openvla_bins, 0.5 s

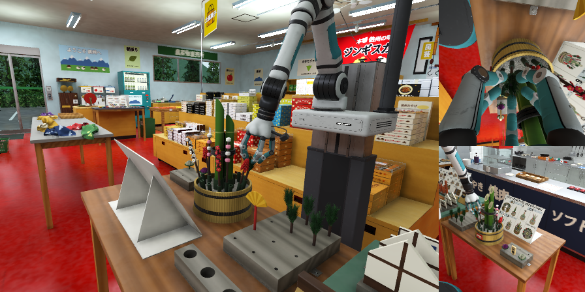R 121 43 876, -24 92 30, -95 -29 14, 36, tips 0 -26 146, 23 -7 146, 15 20 146, -16 22 147, -27 -9 147. Base. Camera 1190, 2 -98 -22

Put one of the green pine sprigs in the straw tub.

128 128 128 128 128 128 72 128 122 129 136 126 129 133 135 129 123 135 129 120 125 129 128 128 128
